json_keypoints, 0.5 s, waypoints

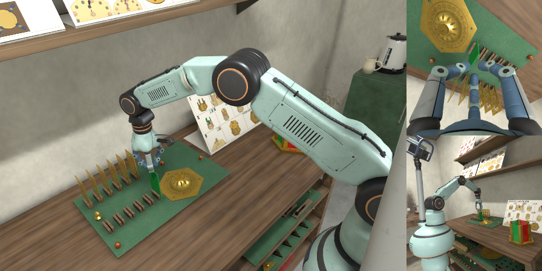R 616 177 965, 0 -1 -100, -1 100 -1, 18, tips 0 -17 146, 15 8 147, -15 9 146. Base. Camera -53 526 1587, 61 -55 -57, -69 -72 -5
{"arm": {"points": [616.2, 178.7, 1084.5, 616.7, 158.0, 964.8, 616.3, 196.2, 964.3], "thumb": [0.0, -16.9, 146.4], "index": [14.7, 8.5, 146.7], "middle": [-15.0, 8.9, 146.3]}, "base": [0.0, 0.0, 0.000]}

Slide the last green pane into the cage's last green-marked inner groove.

{"arm": {"points": [618.2, 176.8, 1072.4, 618.5, 157.3, 952.5, 617.9, 195.6, 952.4], "thumb": [0.0, -17.5, 146.5], "index": [14.8, 8.5, 146.7], "middle": [-15.1, 8.8, 146.2]}, "base": [-0.2, 0.2, 0.000]}
